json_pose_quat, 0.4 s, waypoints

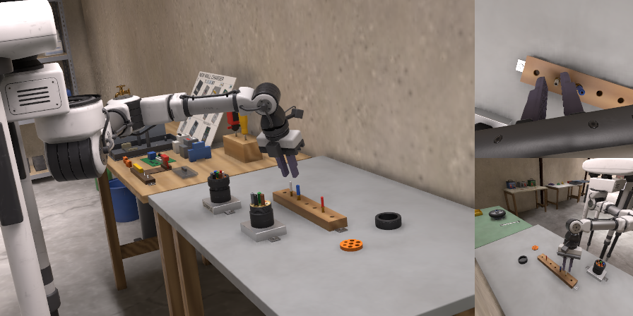R 773 219 950, 27 20 -94, 59 -81 0, 19. Base. Camera 212 -1230 1408, 27 93 -25, 95 -31 -11
{"arm": {"position": [0.773, 0.219, 0.950], "rotation": [0.052, -0.937, -0.304, -0.163], "gripper": 0.019}, "base": [0.000, 0.000, 0.000]}

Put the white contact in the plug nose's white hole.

{"arm": {"position": [0.772, 0.218, 0.932]}}
